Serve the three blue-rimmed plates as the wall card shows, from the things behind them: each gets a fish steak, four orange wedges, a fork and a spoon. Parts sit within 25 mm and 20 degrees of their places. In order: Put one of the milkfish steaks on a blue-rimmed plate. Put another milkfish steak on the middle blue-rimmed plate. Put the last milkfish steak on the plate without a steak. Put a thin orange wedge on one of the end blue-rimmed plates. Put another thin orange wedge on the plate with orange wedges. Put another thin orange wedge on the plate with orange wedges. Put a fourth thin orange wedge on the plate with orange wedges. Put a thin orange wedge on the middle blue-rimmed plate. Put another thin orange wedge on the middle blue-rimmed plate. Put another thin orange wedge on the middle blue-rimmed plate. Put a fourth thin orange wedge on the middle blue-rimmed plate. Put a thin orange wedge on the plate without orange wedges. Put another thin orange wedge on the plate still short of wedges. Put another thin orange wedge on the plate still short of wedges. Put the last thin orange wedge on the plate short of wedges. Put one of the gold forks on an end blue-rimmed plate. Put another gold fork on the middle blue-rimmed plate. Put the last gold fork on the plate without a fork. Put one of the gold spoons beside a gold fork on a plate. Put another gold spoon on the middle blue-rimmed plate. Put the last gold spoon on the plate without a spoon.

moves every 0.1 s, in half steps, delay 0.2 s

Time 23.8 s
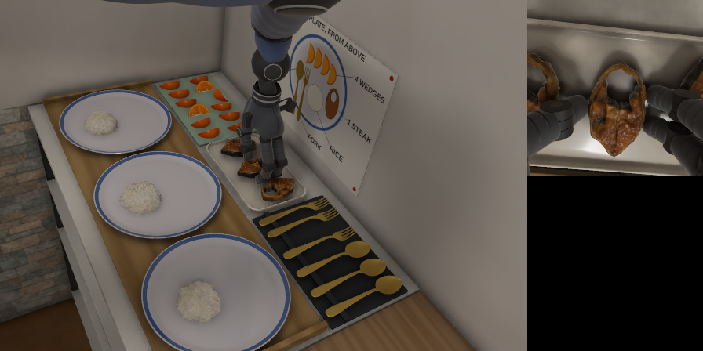C541 R521686471501600500555499416052t500463676i515538678m485538678e515539381

R497498500i500495500
R497498497t500505500i500494500m500495500
R497498497t500502500i500499500m500499500
Rt500506498i500497499m500497499
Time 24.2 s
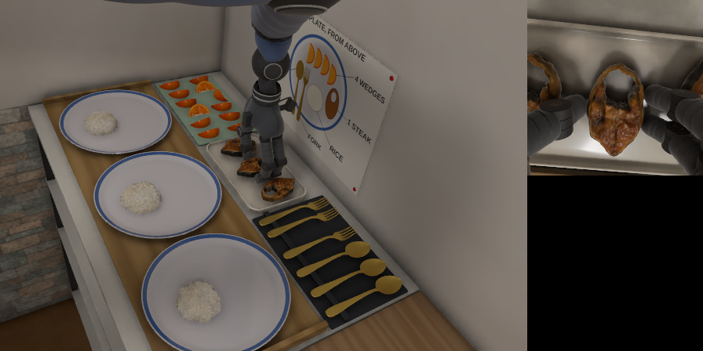C541 R521685471500600500555500416051t500463677i515536678m485536678e515538381

R496496498500500500500t500510497i500495498m500494498
R496488498t500511497i500493498m500493498
R497478500i500492499m500492499
R497464500
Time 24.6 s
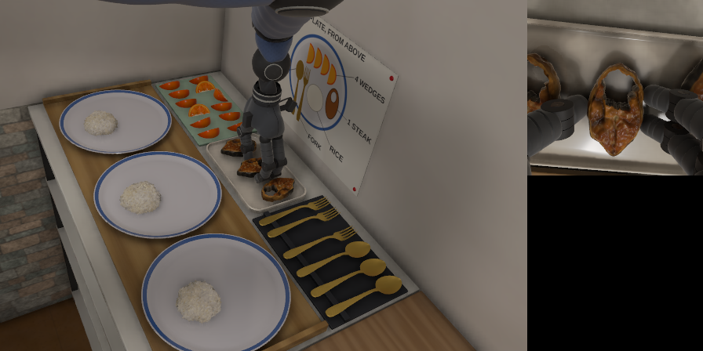C541 R521685471500600500555500416048t500464676i515535678m485535678e515538380

R497456500
R499466499
hold
hold
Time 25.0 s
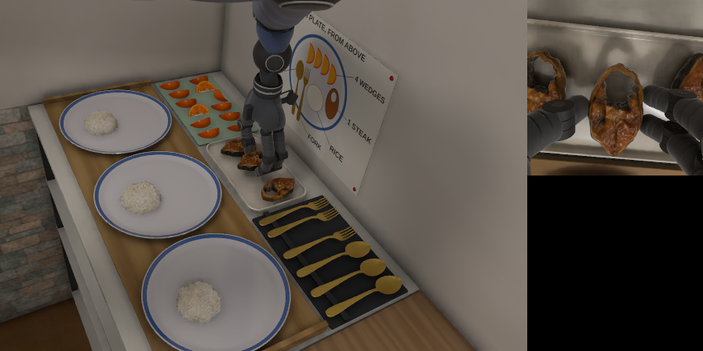C541 R520679471500600500555500416046t500465676i515534678m485534678e516535378

hold
R496482490
R494466473
R494462437500502500500
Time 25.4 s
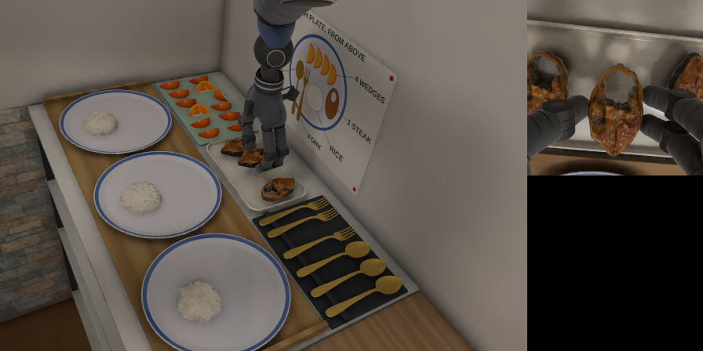C541 R521678471500600500555500416046t500465676i515534678m485534678e516535378

R492470403e512484407
R490482381500504500500e510492390
R489490374e505502384
R488496372499504501500e501504377
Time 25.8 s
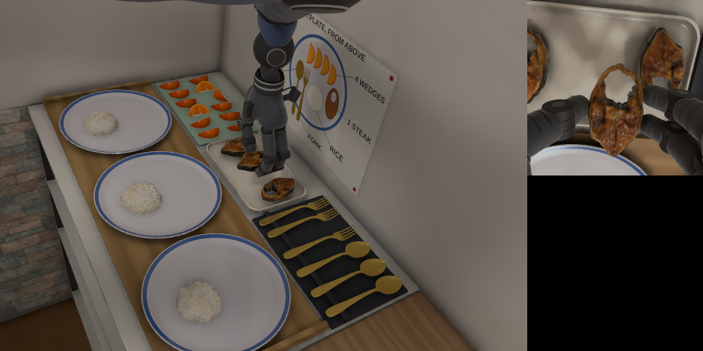C541 R520672458500600500554500416046t500465676i515534678m485534678e518531364

R488498372e493510378
R489496371499502501500e487512374
R487498368499504501500e480516369
R490494368
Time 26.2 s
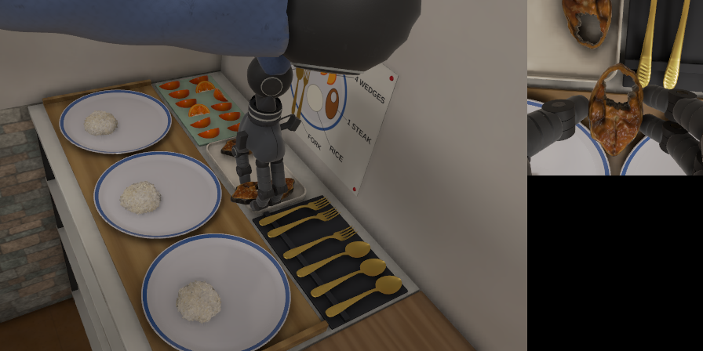C541 R518671430501600501552501414046t500465676i515534678m485534678e518531336

R490498368499502501500
R488500369497504500500
R489498374
R489504382499502501500
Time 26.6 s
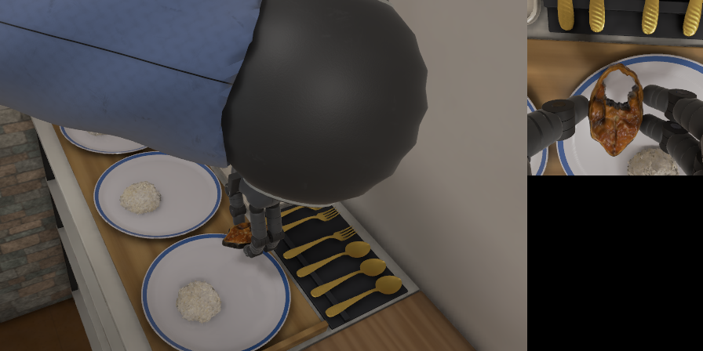C541 R516671401500600501550501413046t500465676i515534678m485534678e511535305

R491514394499504501500
R492528415e455524427
R494540437e472518455
R497542467e493504487
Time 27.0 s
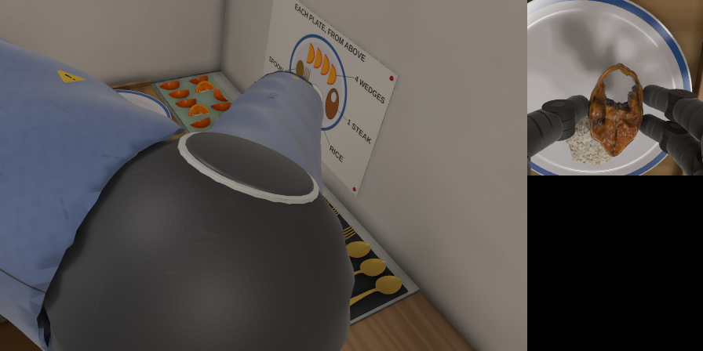C541 R514673376500600501548501412046t500465676i515534678m485534678e499541279

R496536487e507494507
R496518498e505498509
R497502500e501498499
Re499500499
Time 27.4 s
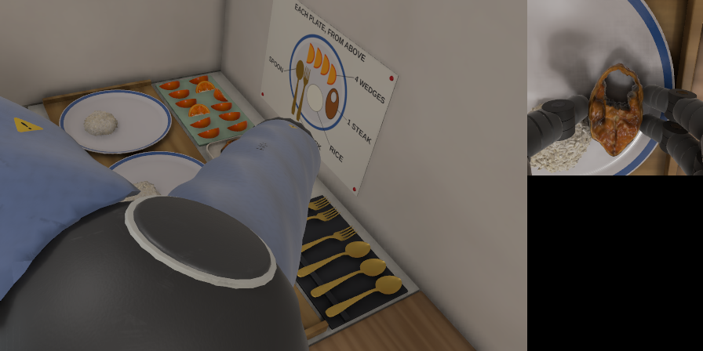C541 R513682367500600500547500412046t500465676i515534678m485534678e496543275

hold
hold
Rt500507499i500495499m500495499
Rt500502500i500498500m500498500
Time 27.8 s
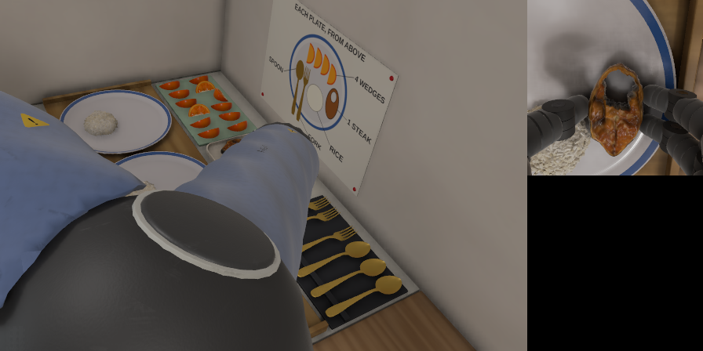C541 R513683367500600500547500412046t500465676i515534678m485534678e496543275

Rt500499500i500501500m500501500
R497494500t500498500i500502500m500502500
R497494500501500499500t500497500i500503500m500503500
Rt500496500i500504500m500504500
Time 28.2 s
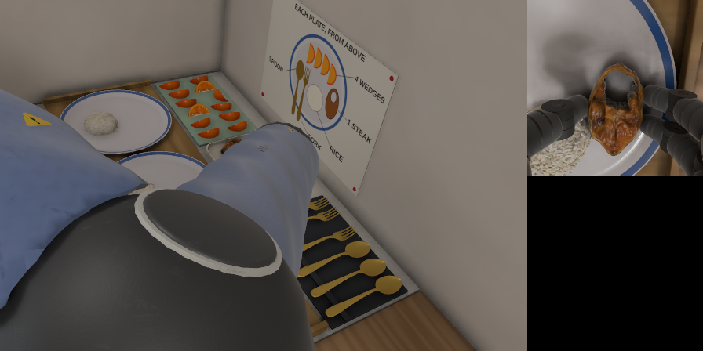C541 R513683367500600500547500412048t500464677i515534678m485535678e496543275

Rt500495500i500504500m500504500
Rt500497500
hold
hold
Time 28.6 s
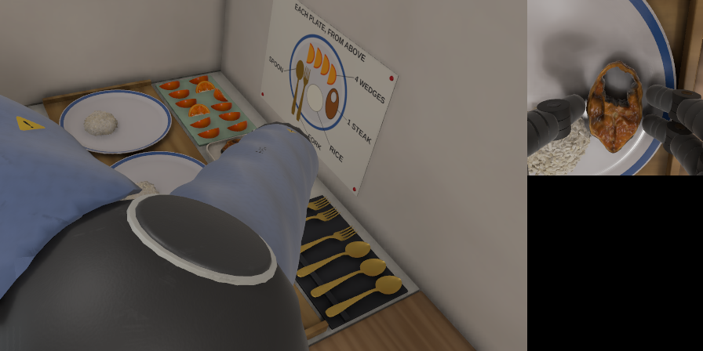C541 R513682367500600501547500412056t500460676i515538678m485539678e496543274

R496478501t500496500i500504500m500504500e501492499
R495458510t500495500i500505500m500505500e503488500
R494450541t500496500
R494452576
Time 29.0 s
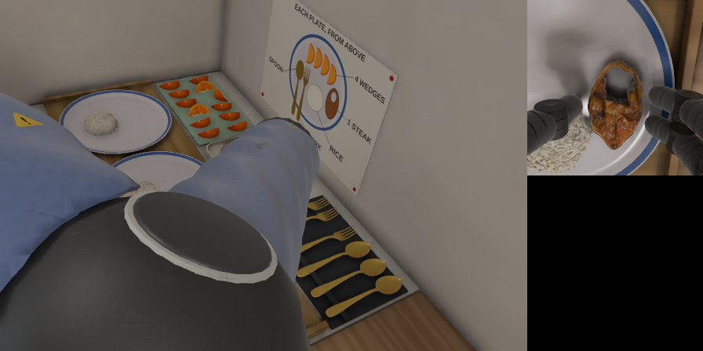C541 R513680367500600501547500412062t500457676i515541678m485541678e496542274

R496464607
R495482622
R494492629e559490625
R491494628500502500500
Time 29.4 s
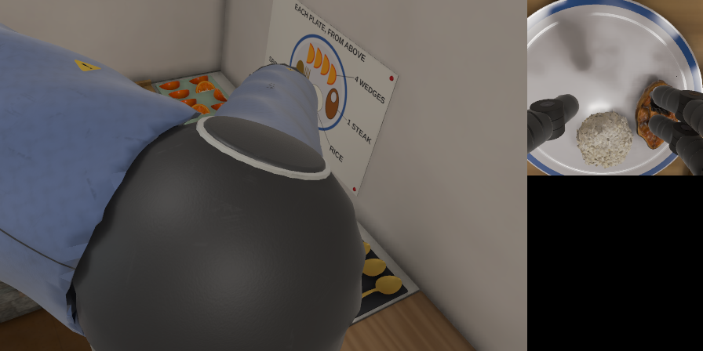C541 R513671385500600501547501412067t500454676i515544678m485544678e502540285

R491494628
R492496627500500500500
R494496629
R494496629e520498631
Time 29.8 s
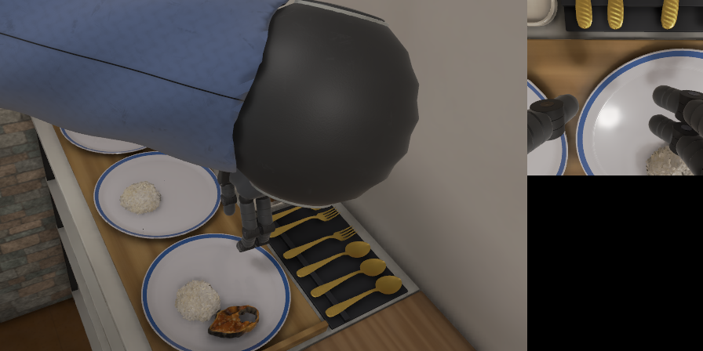C541 R512671413500600500546500411068t500454676i515544678m485544678e514538313

R492496630e513498629
R492496630e506502628
R492496627e499504623
R492496627501502499500e494504626
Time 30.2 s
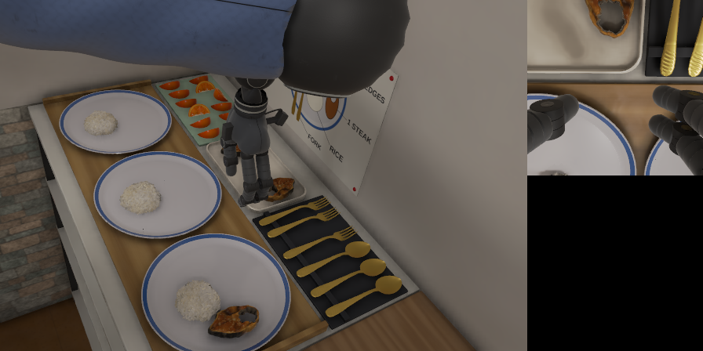C541 R511671442500600499546500411068t500454676i515544678m485544678e518538343

R492498624e488508623
R494500620e483514614
R493508607e479516601
R494516590e478518588
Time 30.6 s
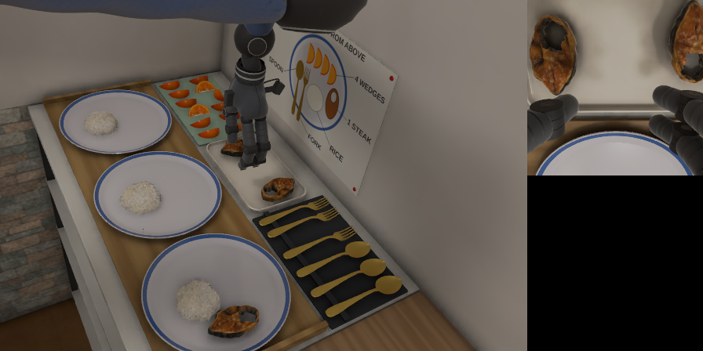C541 R510672470499600499546500411068t500454676i515544678m485544678e517538371

R495528556e483526562
R496530525e489522529
R497516506e495512513
Re498508504
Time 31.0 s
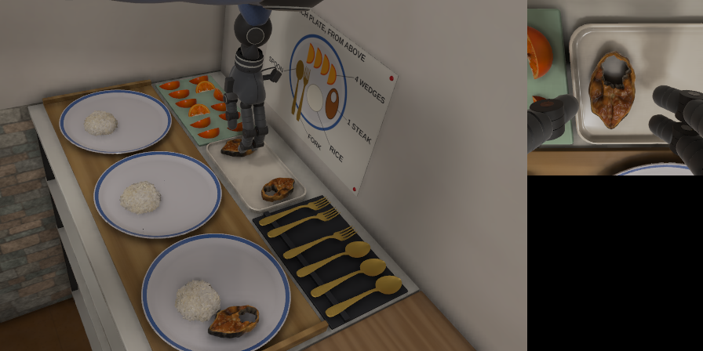C541 R510677487500600499546499411068t500454676i515544678m485544678e513542390

R497500497
hold
hold
hold
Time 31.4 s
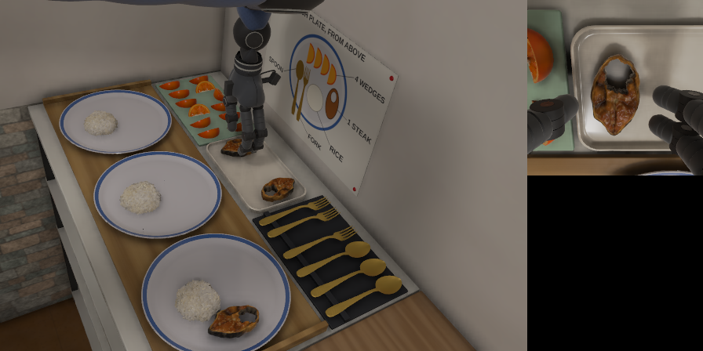C541 R510678487500600500546500411068t500454676i515544678m485544678e512543391

R500514497t500501500i500499500m500499500
R506528495500498500500t500504500i500497500m500497500
R506522489t500503500i500496500m500496500
R506506489i500498500m500498500
R500506492t500506499i500495499m500495499
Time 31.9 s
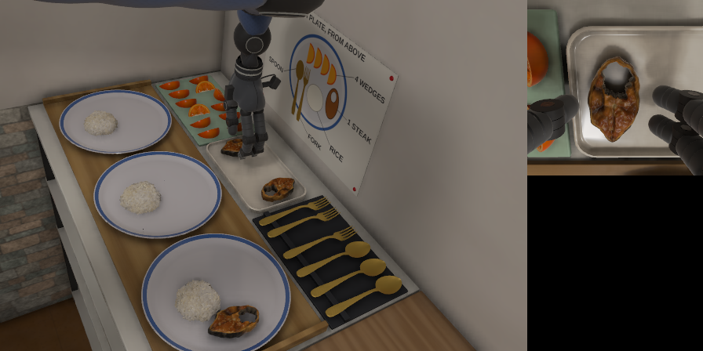C541 R511682487500600500546500411066t500455676i515544678m485544678e512545392

R497512497t500511498i500492498m500492498
R497508500
R497502500t500497501i500502501m500501501
Rm500504501
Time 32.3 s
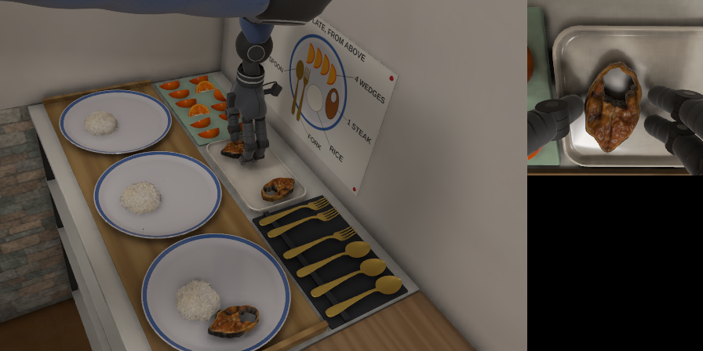C541 R512685485500600500546500411054t500462676i515538677m485538677e512546391

Rt500494502i500503501m500504501
Rt500503500i500497500m500496500
Rt500505500i500495500
R496498498
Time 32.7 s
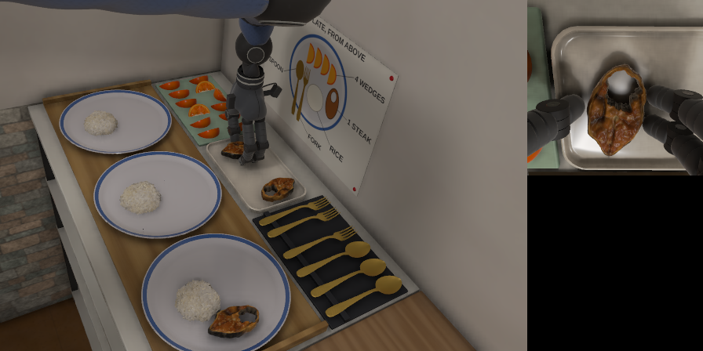C541 R512685485500600500546500411057t500459677i515539678m485539678e512547391

Rt500505500i500495500m500495500
Rt500499500i500501500m500495500
Rt500503500i500498500m500499500
Rt500506498i500495499m500497499
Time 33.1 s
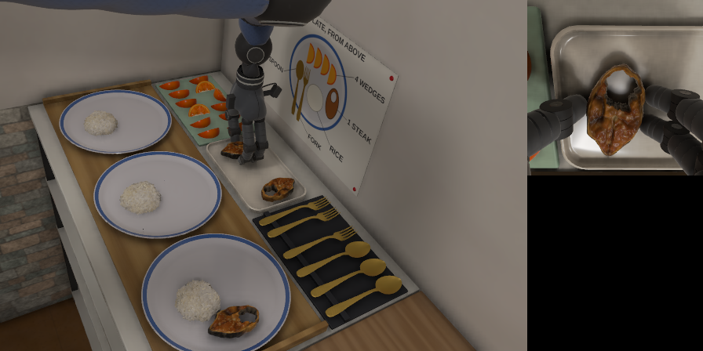C541 R511685485500600500546500411049t500463677i515536678m485534678e512547391

R497490500t500511497i500492498m500495498
R497478500m500494498
R497462500t500510498i500492498m500493498
R496456498m500493499
R496468498
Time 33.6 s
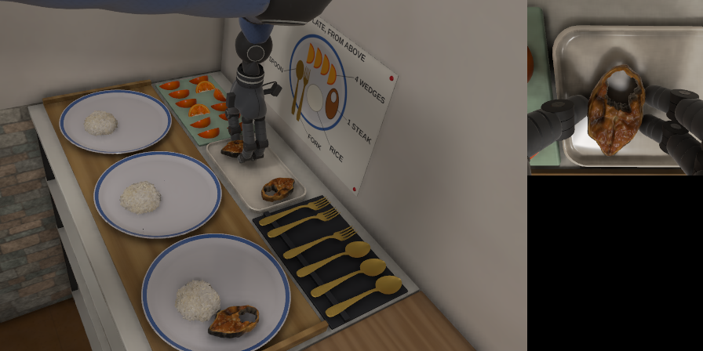C541 R511684485500600500546500411047t500465676i515535678m485533678e512546390

Ri500492499
hold
hold
R492480488
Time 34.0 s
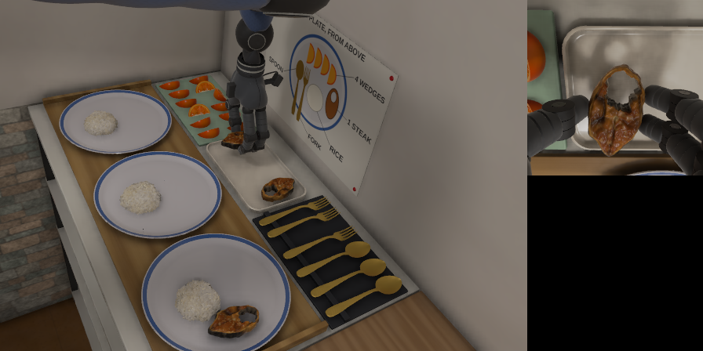C541 R511678485500600500546500411046t500465676i515535678m485533678e513543389

R481462471500498500500
R464460438500496500500
R447472407500494500500
R438484389500494500500
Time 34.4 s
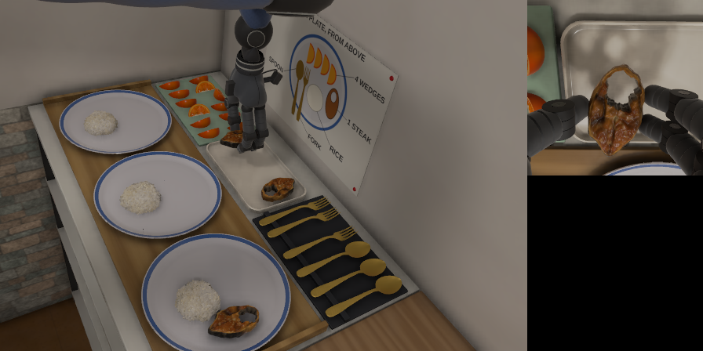C541 R510675483500600500547500412046t500465676i515535678m485533678e514541385

R432492380499494501500e514492403
R431498378499492501500e509496407
R431500381499492501500e507500404
R434504384499494501500e502504411
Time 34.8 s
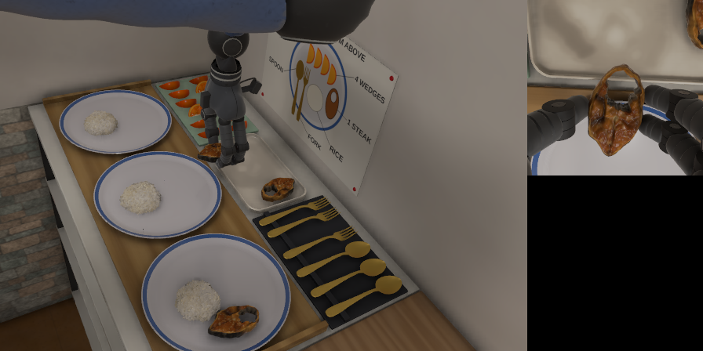C541 R497671460501600501551500414046t500465676i515535678m485533678e518539365

R440512394499494501500
R450526413499494501500
R461540435
R477544464499498501500
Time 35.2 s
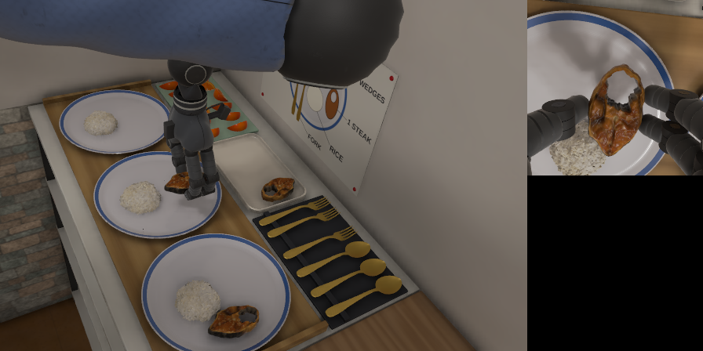C541 R484672435501600501555500417046t500465676i515535678m485533678e518539345

R491538487
R496522496499500501500
hold
hold
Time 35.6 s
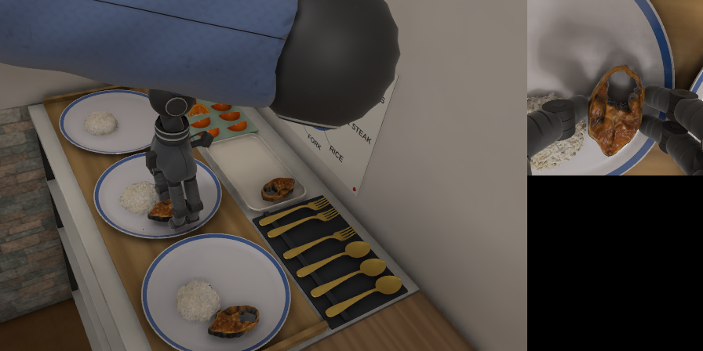C541 R479682426500600500557500418046t500465676i515535678m485533678e518544341

hold
Rt500506499i500494499m500495499
R499494501t500502500i500498500m500498500
Rt500499500i500501500m500501500
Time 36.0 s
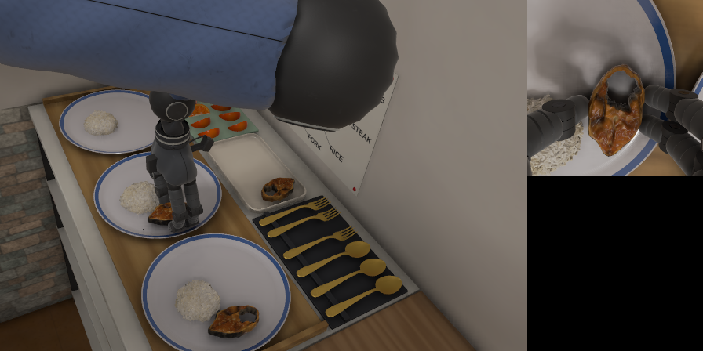C541 R478683426500600500557500418046t500465676i515535678m485533678e518545340

R497496500t500498500i500502500m500502500
Rt500497500i500503500m500503500
Rt500496500i500504500m500504500
hold
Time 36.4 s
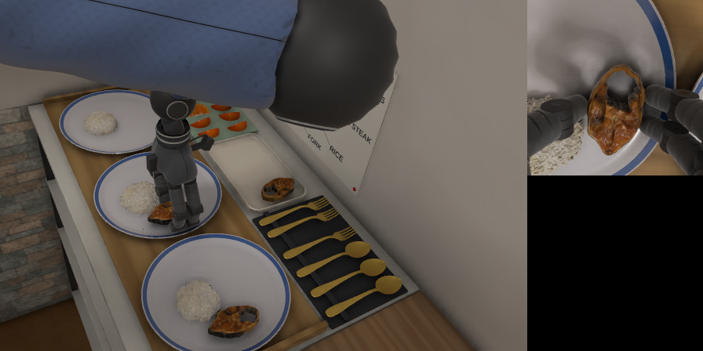C541 R479682426500600500557500418050t500463677i515536678m485534678e518544341

Ri500502500m500503500
R497494500t500497500i500503500m500505500
R499478501500502500500t500495500i500505500m500506500
R503458503500508500500t500495500e500478489
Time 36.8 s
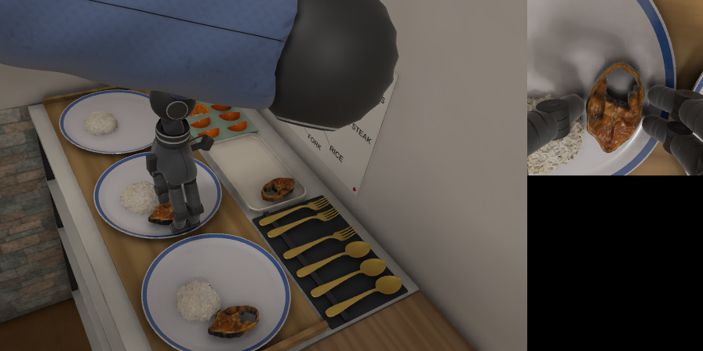C541 R479682426500600500557500418057t500459677i515540678m485538678e518544341

R518448511500534500500m500503500
R535450520500562500500
R546466526500578500500m500501500
R550484527499586499500
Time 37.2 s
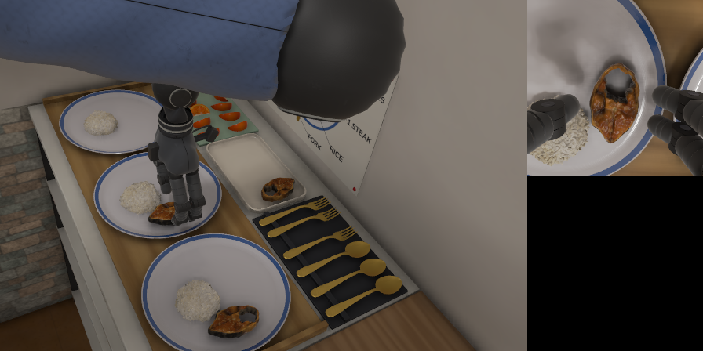C541 R481675427500600501547501412066t500455677i515544678m485543678e518541339

R553496528499590499500e501500516
R553498530500590500500e501500516
R553496530501590499500e501502513
R553496528500592497500
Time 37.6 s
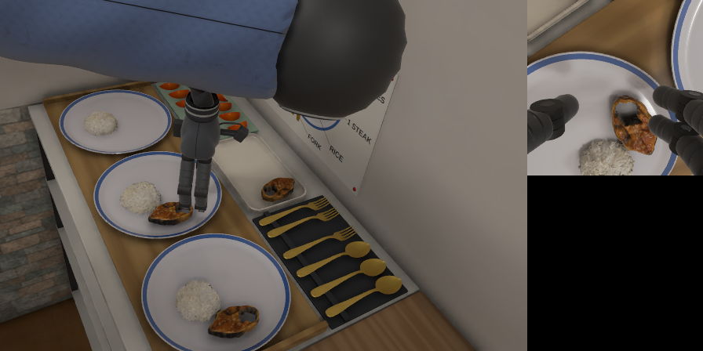C541 R492671433500600500485500401067t500454677i515544678m485544678e518540340

R554494529500592497500
R554496529500592500500
R553498530500592500500e500508524
R554496529500592497500e500506524
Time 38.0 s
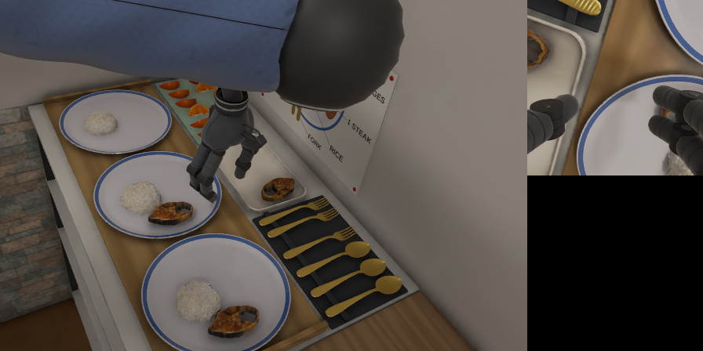C541 R504671439500600500425500434067t500454677i515544678m485544678e518541343

R553496530500590497500e500510527
R553498528500590497500e499516523
R554496529501590499500e499514523
R551500526501588499500e499516525
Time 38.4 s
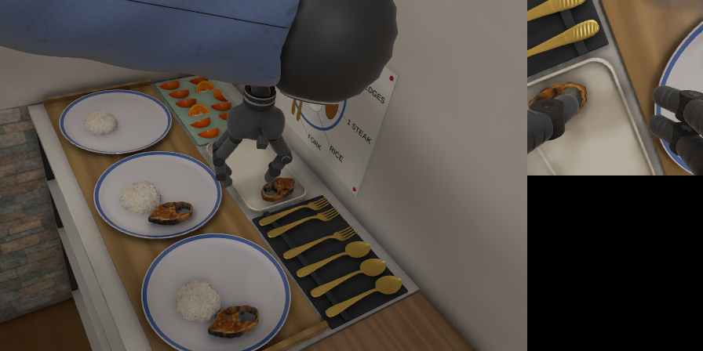C541 R517671446500600499400500498067t500454677i515544678m485544678e518543348

R544508524500580497500e499520531
R537514523500568497500e499520534
R525526515501546499500
R512532508501524499500
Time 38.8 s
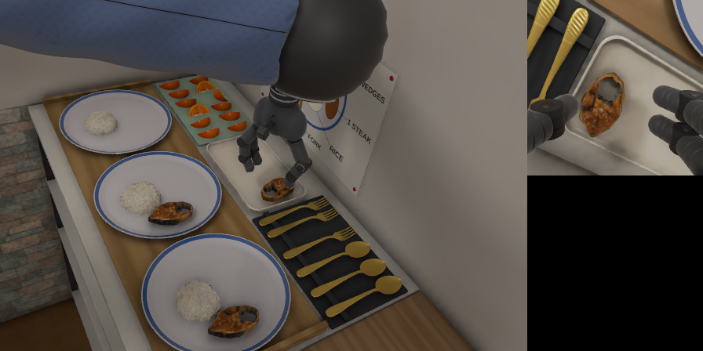C541 R529672452500600500420500560067t500454677i515544678m485544678e518546353

R501520501
R499504499500502497500
hold
R496496498500500500500
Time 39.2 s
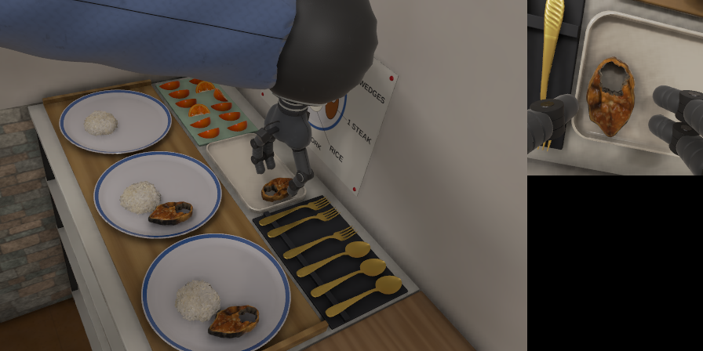C541 R533678454500600500436500576067t500454677i515544678m485544678e518549357

hold
R497500500t500504500i500496500m500496500
R499512499500496500500t500503500i500498500m500498500
R497524500501494501500t500506499i500495499m500496499
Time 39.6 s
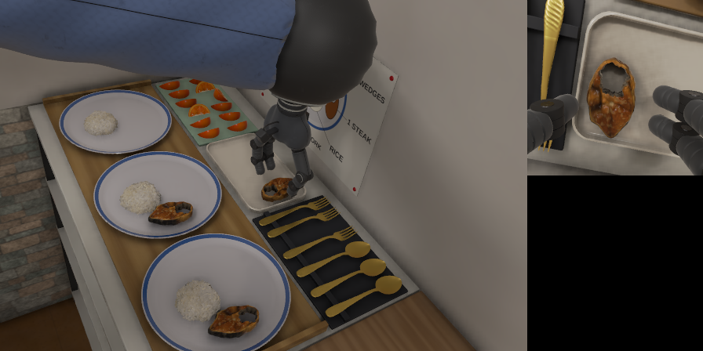C541 R533678454500600500436500577067t500454677i515544678m485544678e518549357

R488520508t500501500i500499500m500499500
R481510518t500504500i500496500m500496500
R484508512t500506500i500495500m500495500
R493512504t500507499i500494499m500494499
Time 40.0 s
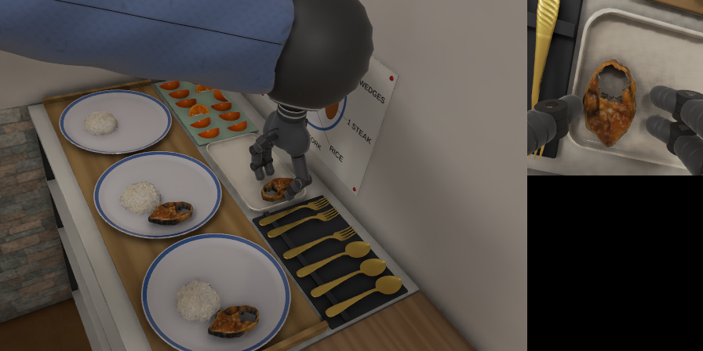C541 R532683455499600500434499575059t500459676i515541678m485541678e518551358

R497508500t500498500i500501500m500501500
hold
Rt500495501m500503501
hold
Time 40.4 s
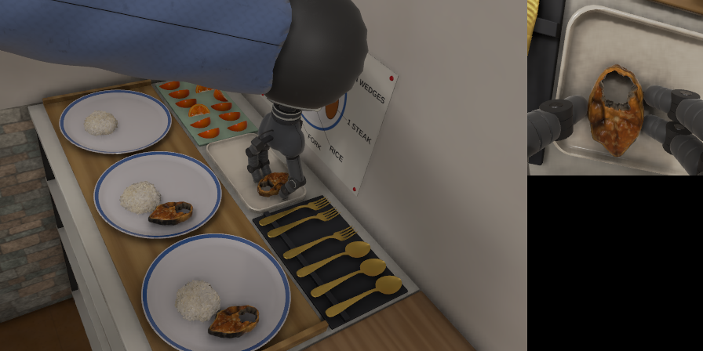C541 R530685457499600500434500575051t500463676i515536677m485537677e517553360

Rt500504500i500496500m500497500
Rm500495500
R500498500t500505500i500495500
Rt500505500i500495500m500495500
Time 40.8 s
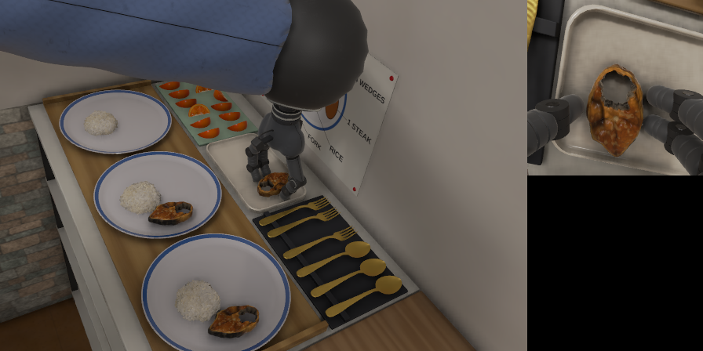C541 R530685457499600500434499575055t500460677i515537678m485538678e517553360

Rt500499500i500495500m500501500
R497498500t500501500i500500501m500499500
R497496500t500505499i500498499m500497499
R497488500t500509498i500496499m500494499
R497478500t500511497i500493498m500492498
